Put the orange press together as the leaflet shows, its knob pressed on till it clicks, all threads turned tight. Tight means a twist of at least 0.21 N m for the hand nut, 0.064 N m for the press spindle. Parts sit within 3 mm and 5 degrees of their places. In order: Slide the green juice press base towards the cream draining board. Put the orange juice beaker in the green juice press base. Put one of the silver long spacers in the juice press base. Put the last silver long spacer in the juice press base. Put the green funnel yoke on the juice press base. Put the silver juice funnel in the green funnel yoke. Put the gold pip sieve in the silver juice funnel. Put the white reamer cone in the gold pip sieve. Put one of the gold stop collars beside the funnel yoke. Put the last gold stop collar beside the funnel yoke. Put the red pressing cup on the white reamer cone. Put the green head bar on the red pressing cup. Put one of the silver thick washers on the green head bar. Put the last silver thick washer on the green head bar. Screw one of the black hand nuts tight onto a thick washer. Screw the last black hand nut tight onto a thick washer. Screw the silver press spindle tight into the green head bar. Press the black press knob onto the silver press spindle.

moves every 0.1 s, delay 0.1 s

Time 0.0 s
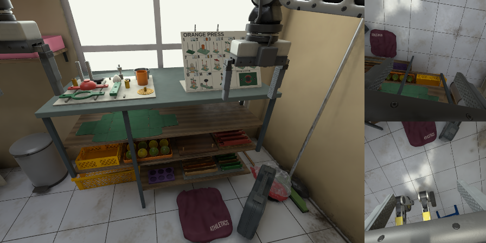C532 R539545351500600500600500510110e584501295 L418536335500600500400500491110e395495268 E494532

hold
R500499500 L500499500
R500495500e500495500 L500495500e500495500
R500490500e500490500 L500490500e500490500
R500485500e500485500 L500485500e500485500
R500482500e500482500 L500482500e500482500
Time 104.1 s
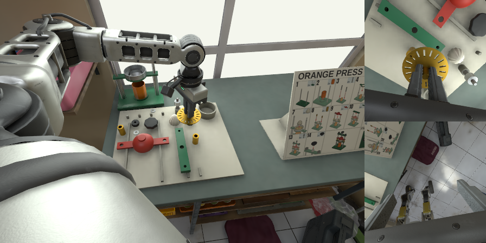C548 R614538284500600500575500434110e604496214 L501604354501600500452501588012e430539340 E541548

L459484532500519500500
L459485532500519500500
L459486532500519500500
L460488532500519501500
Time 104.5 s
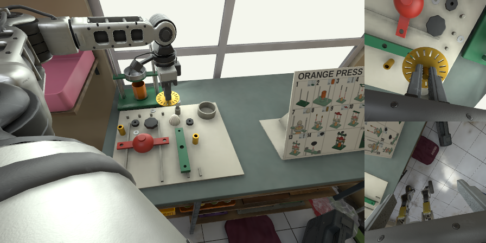C548 R614538284500600500575500434110e604496214 L483597368501600500478500598012e419536335 E541548

L461488532501519501500
L464489532501519500500
L466491531500518500500
L469493531500518500500
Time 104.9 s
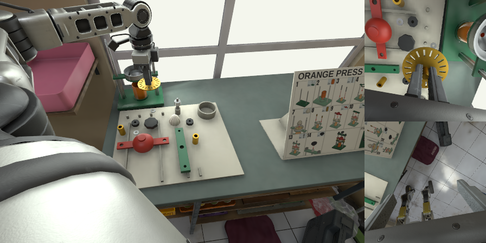C548 R614538284500600500575500434110e604496214 L466592382500600500506500600012e414534332 E541548

L473495531501519501500
L478497530501519501500e510498508
L482499529501519500500e514497510
L488501528501518500500
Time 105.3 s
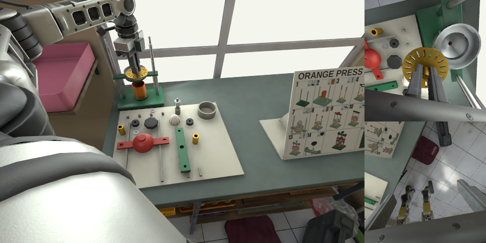C548 R614538284500600500575500434110e604496214 L453589397500600500536500593012e419533335 E541548

L493505525500517501500
L499506519500514501500
L502505513501509500500
L502503506501505500500
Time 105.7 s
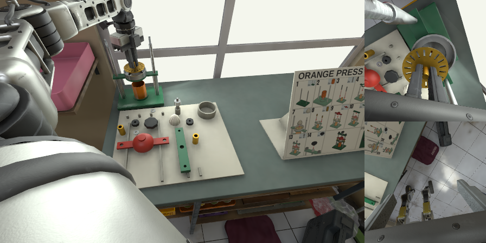C548 R614538284500600500575500434110e604496214 L450591406500600499555500583012e426534339 E541548

L501501502
hold
hold
L496503504
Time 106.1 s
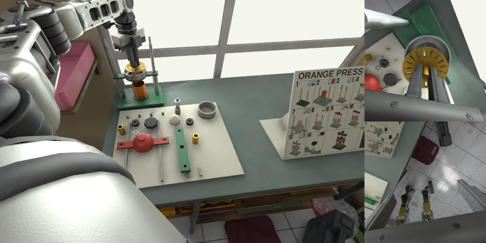C548 R614538284500600500575500434110e604496214 L451591408500600500559500581012e428534340 E541548

L492507507
L494512506
L498515502
L500515500
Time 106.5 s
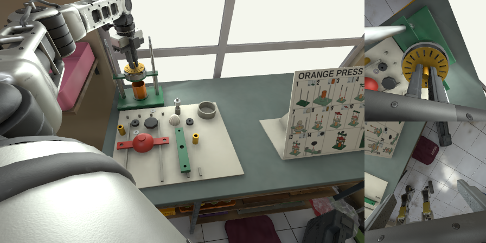C548 R614538284500600500575500434110e604496214 L449594410500600500559500581012e430536340 E541548

L500513500
L500508500
hold
hold
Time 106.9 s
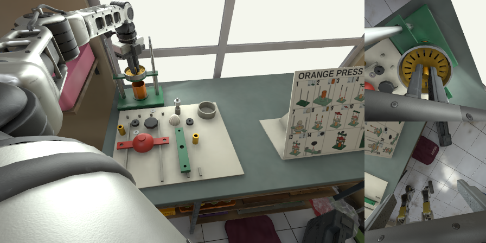C548 R614538284500600500575500434110e604496214 L449600410500600500559500581012e431538341 E541548

L500500500500500500516
hold
hold
hold
